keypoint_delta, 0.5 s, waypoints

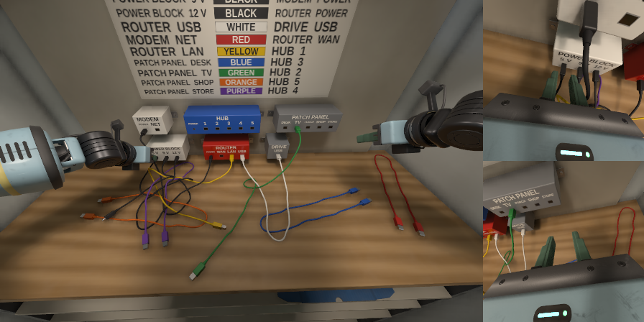R 351 259 402, -8 64 76, 100 1 10, 34. L -327 386 472, 1 70 71, 100 -2 0, 23. Base. Head 0 40. Camera 480, 0 65 76, 100 0 0

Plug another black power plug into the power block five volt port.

R500500499 L508402432446519481493518473
